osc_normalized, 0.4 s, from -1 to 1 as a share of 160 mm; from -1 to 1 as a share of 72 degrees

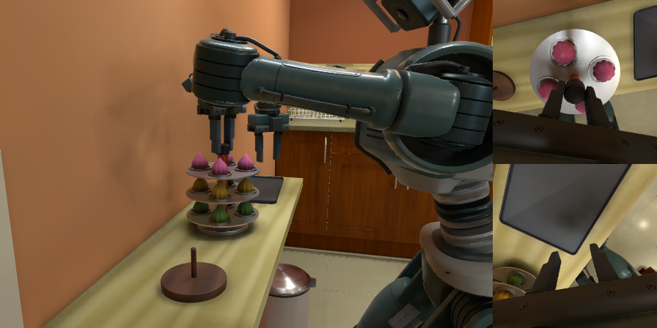R 391 -236 982, -1 1 -100, -70 -71 0, 46. L 449 3 1047, 1 -1 -100, -39 -92 0, 31. Base. Camera 188 800 1188, 24 -95 -21, -97 -25 1

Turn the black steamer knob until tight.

[0.000, 0.000, 0.000, 0.000, 0.000, 0.000, 0.17, 0.003, 0.001, 0.005, 0.001, -0.006, -0.366, 0.21, 0.000, 0.000, 0.000]
